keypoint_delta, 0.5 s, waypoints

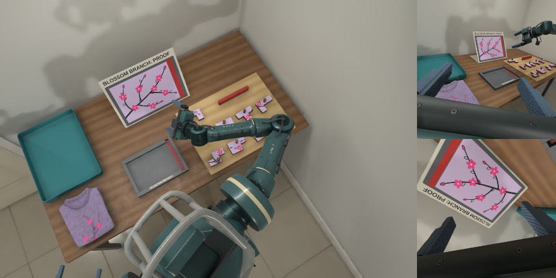R -151 1115 499, -56 55 62, -26 60 -76, 110. L -423 1062 -82, 9 8 99, 99 11 -10, 110. Base. Camera 1349, 0 94 34, 100 0 0

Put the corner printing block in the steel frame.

R626533520469482489664528583 L500500500 B500500500
